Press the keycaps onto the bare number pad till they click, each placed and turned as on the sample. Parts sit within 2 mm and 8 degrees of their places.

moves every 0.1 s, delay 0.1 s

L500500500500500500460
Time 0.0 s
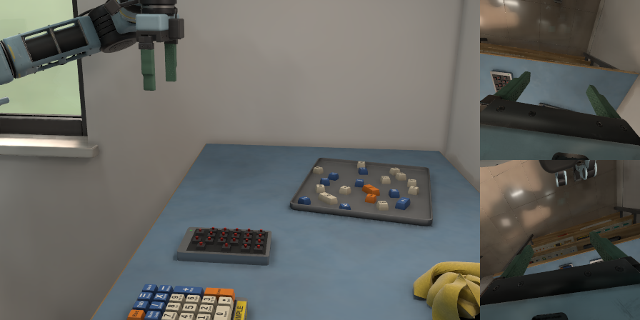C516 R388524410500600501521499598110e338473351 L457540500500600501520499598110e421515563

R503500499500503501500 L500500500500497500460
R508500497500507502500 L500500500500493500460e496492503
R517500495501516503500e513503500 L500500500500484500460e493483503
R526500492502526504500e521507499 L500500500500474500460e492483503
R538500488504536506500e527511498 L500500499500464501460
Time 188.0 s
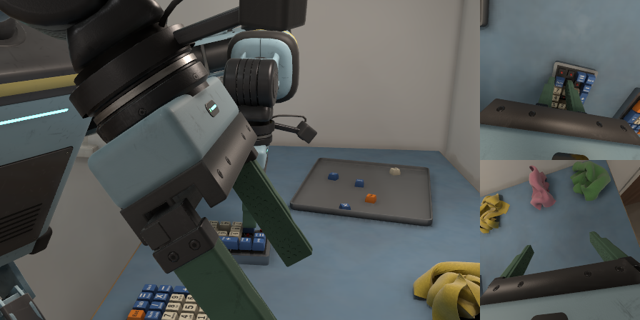C516 R502542313556583491484500401110e394498318 L499584439501600501489501401022e508519515

L499499500
hold
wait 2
L500500500500500500478
hold
hold
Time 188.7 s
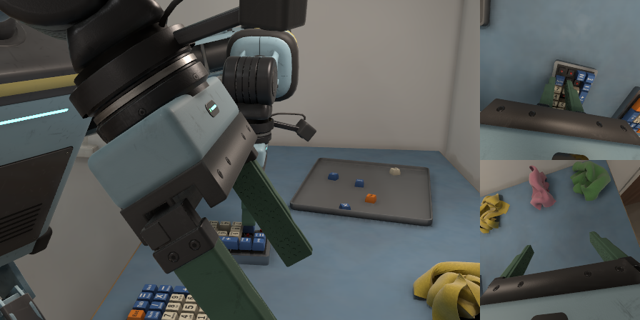C516 R502542313556583491484500401110e394498318 L498583439501600501489501401012e508519515

hold
L500501500
L500502500
L500503501
L500505501
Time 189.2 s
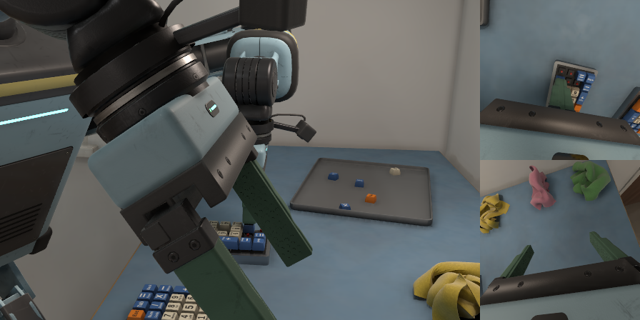C516 R502542313556583491484500401110e394498318 L498584439501600501489501401000e508519515

L500505500
L500504500
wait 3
L500501500
L501497501500501501500
L507489505500502501500e497495509
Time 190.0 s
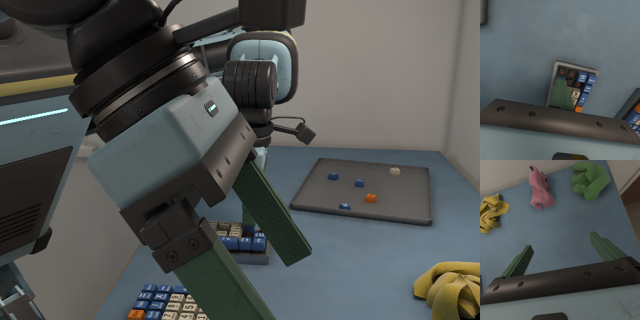C516 R502542313556583491484500401110e394498318 L498585439501600501489501401000e509520515

L515483510499503500525e494493514
L524484518500505500500
L534489525500506500500
L543495531500508500500
L548499534500509500500
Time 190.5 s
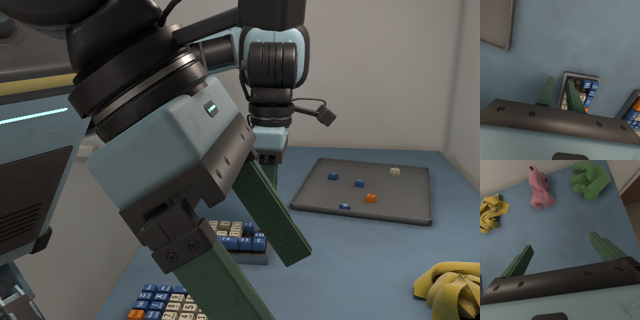C516 R502542313556583491484500401110e394498318 L508578447500600501481501402025e505519524

L550500536500510500500e490508523
L551502537500510499500e491507519
L551504536500510499500e493505514
L551508536500510499500
L548511534500509499500
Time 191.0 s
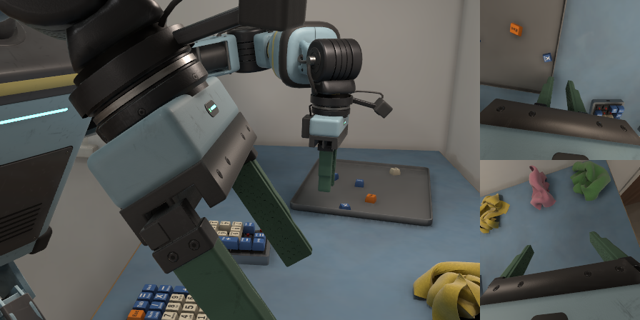C516 R502542313556583491484500401110e394498318 L535579466500600500464500407025e500524536

L543514531501508500500
L534513524501506499500
L525511517500505499500
L515508509
L507504503
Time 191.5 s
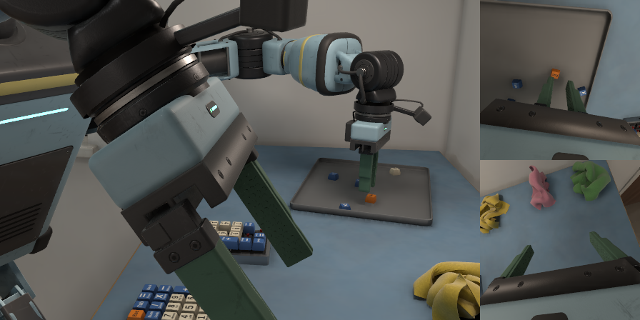C516 R502542313556583491484500401110e394498318 L555585481500600501452501412025e501527536

L502502500
L500501500
hold
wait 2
L500501500
L500503500
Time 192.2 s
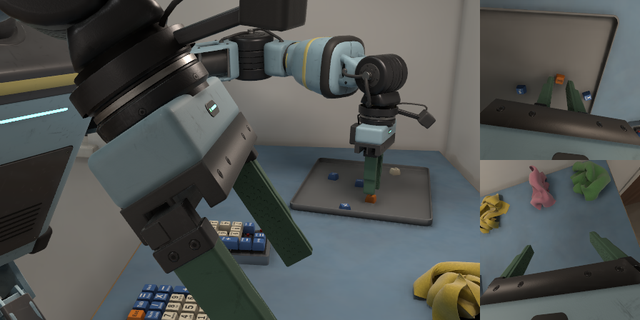C516 R502542313556583491484500401110e394498318 L557586482500600501451501413025e501528536

L500505500
L500507500500499500500
L500508500
L500508500
L500506500
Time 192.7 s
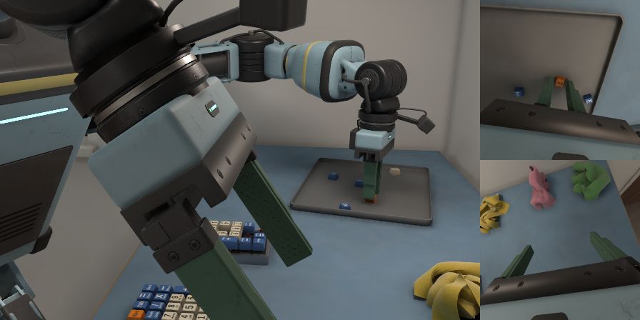C516 R502542313556583491484500401110e394498318 L557589482500600501452501412025e501529536

L500504500
hold
hold
L500500500500500500489
hold
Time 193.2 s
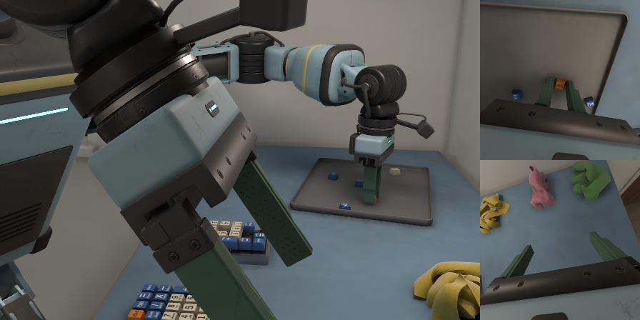C516 R502542313556583491484500401110e394498318 L557591482500600501452501412025e501529536

hold
L500500500500500500494
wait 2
L500495500
L500489500
L498479499500503500500
L495473497500507500500e498490501
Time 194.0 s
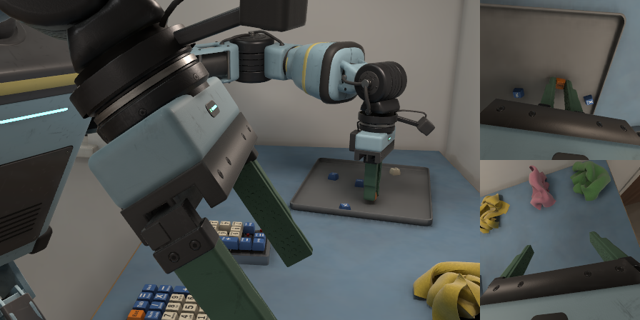C516 R502542313556583491484500401110e394498318 L557589482500600501452501412017e501529536

L489474491500515500500e498490501
L482481486500525500500e499493500
L475490479500537500500e500496499
L469497475500546500500e501498498
L465499472500550500500e501498498
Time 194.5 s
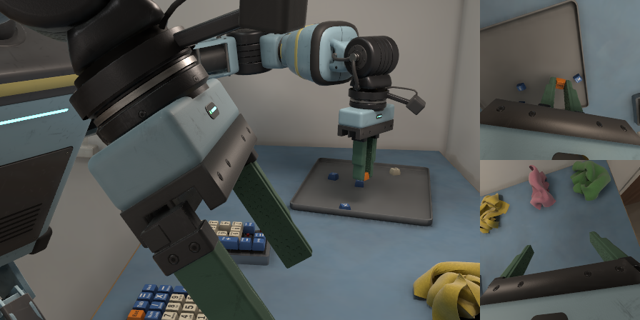C516 R502543313556583491484500401110e394498318 L550578476501600501423501436017e500525536

L464500472500552500500e502498496
L464500471500553501500e504499493
L464500471500553501500e505498491
L464500471500552501500e506495488
L464501471500552500500
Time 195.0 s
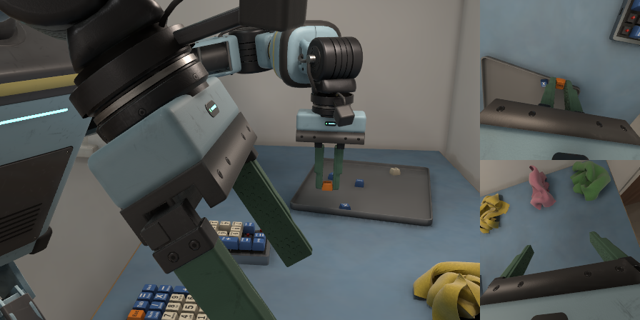C516 R502542313556583491484500401110e394498318 L531578461501600501404501528017e502524533

L464502472500552500500
L464504472500552501500
L466506473500550501500e509498477
L469508475500546500500e508496477
L475507480500537500500
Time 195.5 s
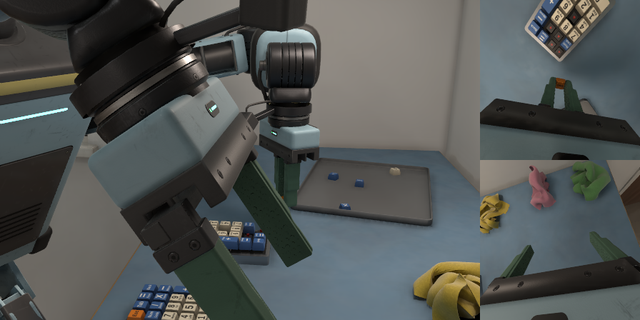C516 R502542313556583491484500401110e394498318 L511579445501600501468500595017e507523523

L482506486500526500500
L490505492500515500500
L496503497500507500500
L499501499
hold
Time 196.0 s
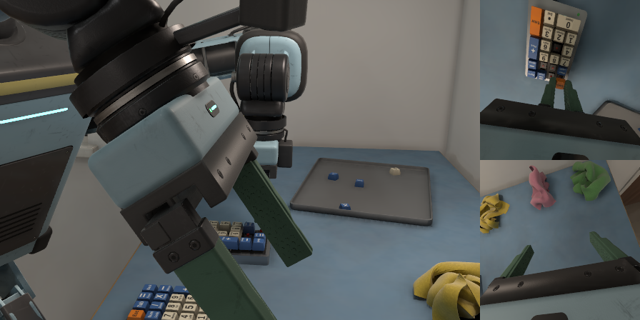C516 R502542313556583491484500401110e394498318 L503582439501600501512499599017e509523516

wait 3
L500501500
L500502500
L500503500
L501504500
L500506500
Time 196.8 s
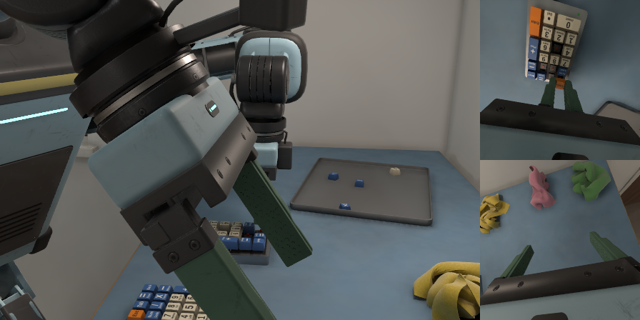C516 R502542313556583491484500401110e394498318 L503583439501600501512499599017e509523516

L500507500
L500506500
L500505500
L500503500
L500502500
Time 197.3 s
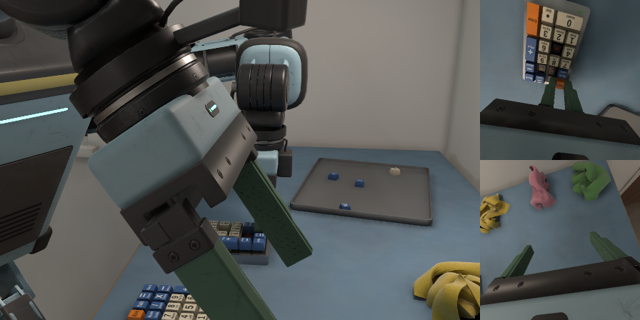C516 R502542313556583491484500401110e394498318 L503586439501600501512499599017e509524516

hold
hold
hold
L500500500500500501514
L500500500500500501505
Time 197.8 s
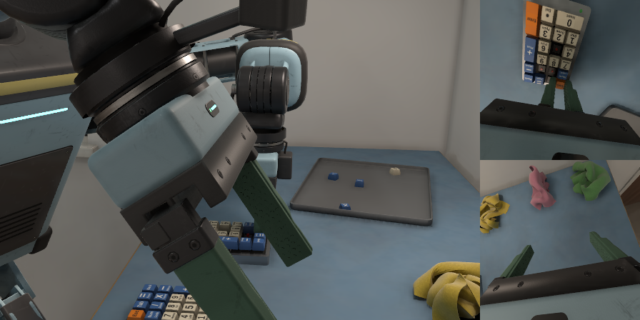C516 R502542313556583491484500401110e394498318 L503587439501600501512499599018e509525516

hold
hold
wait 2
L500498500
L500495500
L500493500
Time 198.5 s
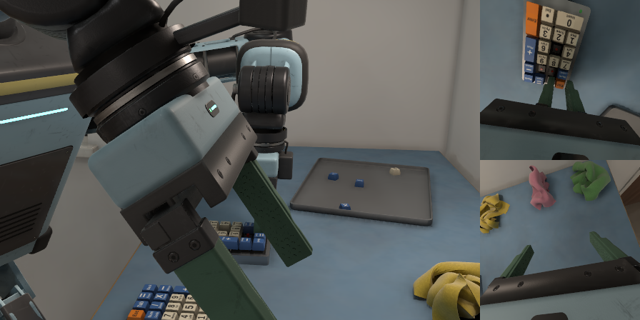C516 R502542313556583491484500401110e394498318 L503586439500600501512499599022e509525516

L500493500
L500495500
L500497500
hold
hold
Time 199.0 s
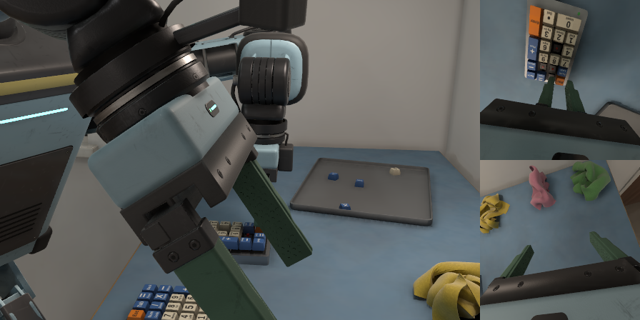C516 R502542313556583491484500401110e394498318 L503583439500600501512499599022e509524516

hold
L500500500500500500478
hold
hold
hold
hold
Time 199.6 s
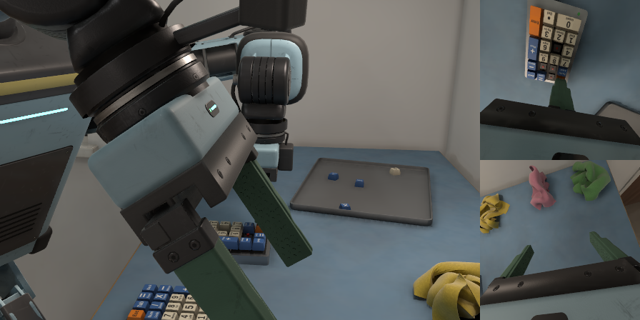C516 R502542313556583491484500401110e394498318 L503583439500600501512499599000e509524516

hold
L500501500
L500502500
L500503500
L500505500
L500505500
L500504500
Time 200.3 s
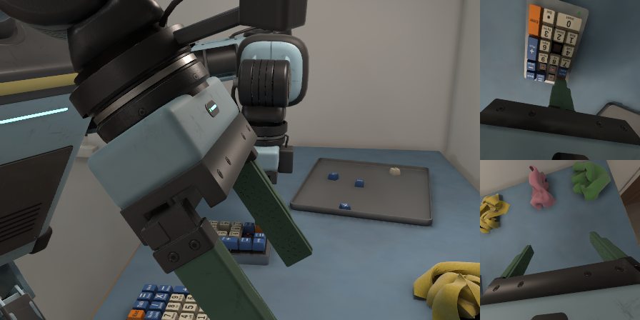C516 R502542313556583491484500401110e394498318 L503585439500600501512499599000e509524516

hold
hold
hold
L500501500e499495501
L501497502e499496503
L505489507e497496508
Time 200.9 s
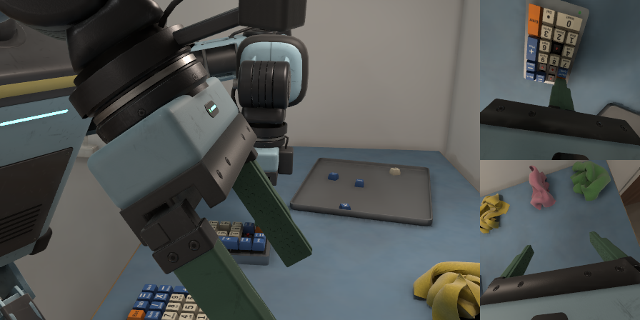C516 R502543313556583491484500401110e394499318 L503585439500600501512499599000e509523516

L511483513499501499525
L518486523500502500500
L526487531500503500500
L534494540500503500500
L538499545500504500500e483508537
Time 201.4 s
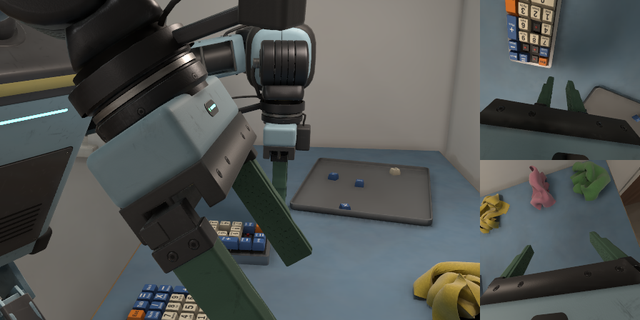C516 R502542313556583491484500401110e394498318 L512578450500600500515500599025e505523526

L539501548500504500500e482508534
L539500548500504500500e483508529
L539500548500504500500e485508523
L540502547501504499500e487507519
L540505547501504499500e489507515
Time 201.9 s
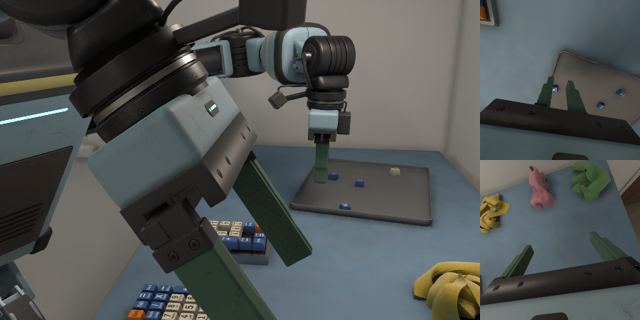C516 R502542313556583491484500401110e394498318 L534578476500600500522500598025e496528543

L539507547500505500500e492506511
L537511545500504500500e494505507
L533513540501503499500
L526513531501503499500
L520511522
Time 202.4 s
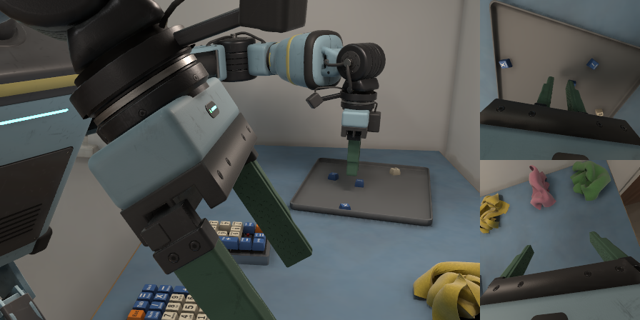C516 R502542313556583491484500401110e394498318 L553583500500600501529499596025e492531548

L512507512500501499500
L505504504
L501502501
L500501500
hold
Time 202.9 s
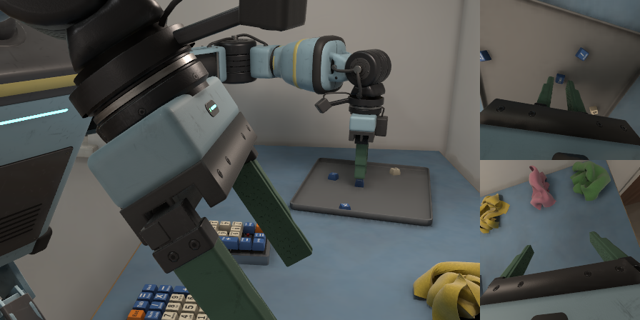C516 R502542313556583491484500401110e394498318 L557586505500600501531499595025e492532548

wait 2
L500501500
L500503500500501500500
L500505500
L500507500
L500509500
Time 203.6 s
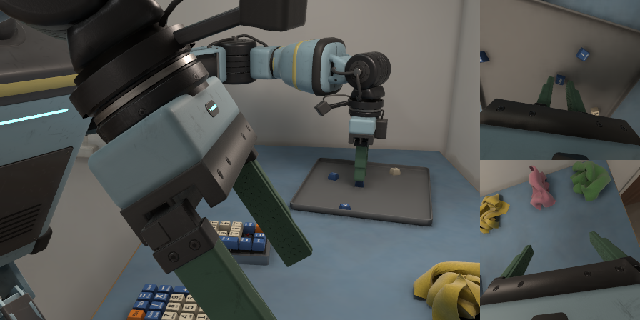C516 R502542313556583491484500401110e394498318 L557587505500600501532499595025e492532548

L500509500
L500506500
L500503500
hold
L500501500
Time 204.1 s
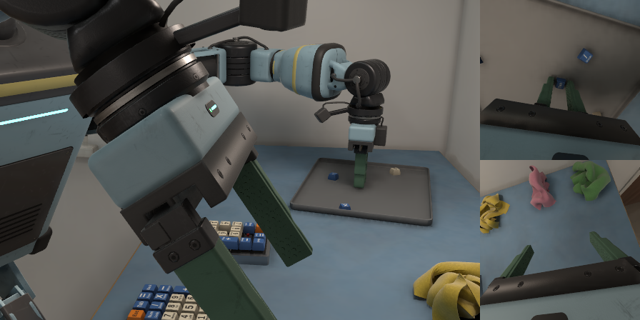C516 R502542313556583491484500401110e394498318 L557591505500600501532499595025e492533548

L500500500500501500489
hold
L500500500
L500500500500500500494
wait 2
L500496500
L500490500
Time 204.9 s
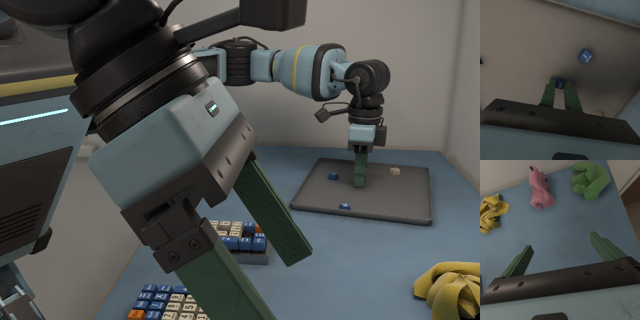C516 R502542313556583491484500401110e394498318 L557591505500600501532499595018e492533548

L498481498500498500500
L496474495500496500500
L490475487500491500500
L483480478500485501500
L475488469501477501500
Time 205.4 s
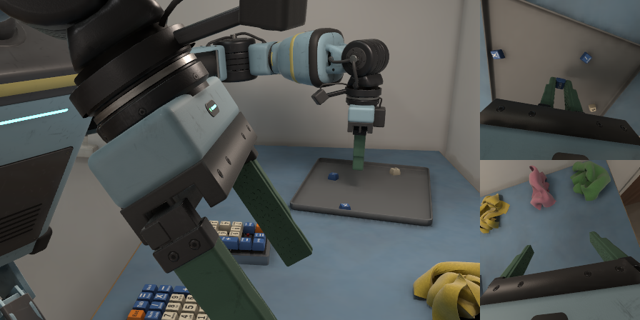C516 R502542313556583491484500401110e394498318 L554580501501600501522499597018e492531548

L469495461500471501500e503494495
L465499454500468501500e506493492
L463500452500466501500e509494488
L462501452500465501500e511495485
L463500452499464500500e512492482
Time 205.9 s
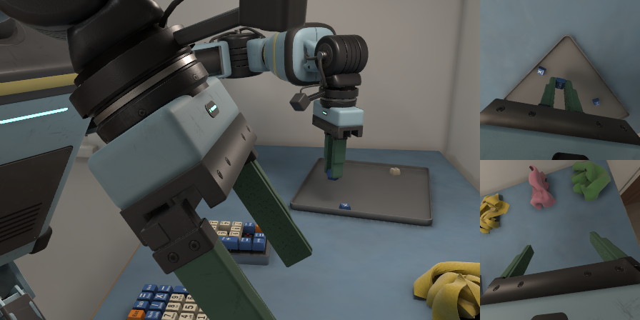C516 R502542313556583491484500401110e394498318 L536578478500600501467499594018e495528544

L463500452499464500500
L462501452499464500500
L462503452500465500500
L464504452500465500500e517489461
L466506455500467501500e515489461
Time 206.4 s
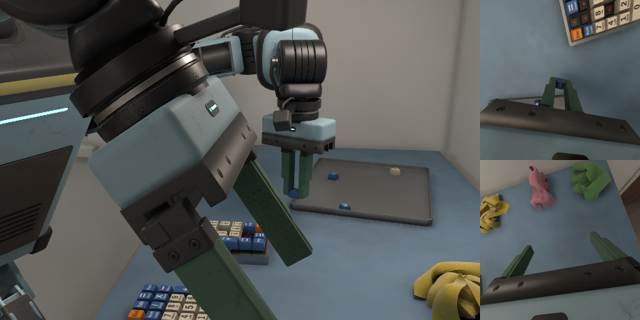C516 R502542313556583491484500401110e394498318 L516578452501600501416500554018e503524531

L469507460499470501500e512492461
L476507469499476500500
L483506479500483500500
L490504488500491500500
L496502494500496500500
